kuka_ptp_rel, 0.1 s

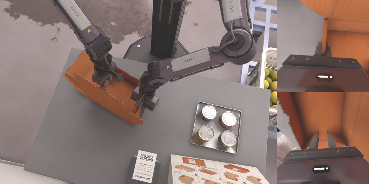R joints 93 19 -116 89 -65 0 79, 488 -69 74, 5 -1 -100, 99 -15 5, 29. L joints 86 31 -120 94 -43 -25 -39, 543 120 29, 41 -5 -91, -13 -99 0, 9. Torso joints 769. Base. Camera 833 270 1119, -32 -17 -93, -42 91 -2

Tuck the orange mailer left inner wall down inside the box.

R: GRIP(29.9)
L: GRIP(14.5)
